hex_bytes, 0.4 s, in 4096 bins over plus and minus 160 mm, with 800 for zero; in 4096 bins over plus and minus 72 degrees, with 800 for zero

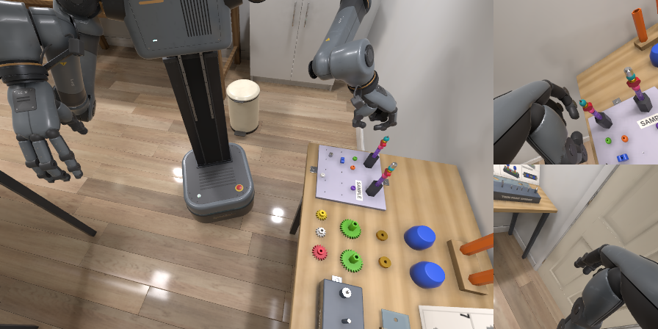R -356 361 300, 0 100 0, 21 0 -98, 96, tips 17 -13 122, 29 106 123, 6 107 125, -18 107 121. L 331 474 463, 1 100 3, -100 1 3, 9, tips 17 -28 108, 26 -64 109, 6 -44 75, -13 -40 66. Base. Camera 639, -2 81 58, 100 2 0

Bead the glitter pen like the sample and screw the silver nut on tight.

800800800800800800000800800800800800800800800800800800800742A81A4D7F780E71AE74800800800800800800800800800800800800800800800
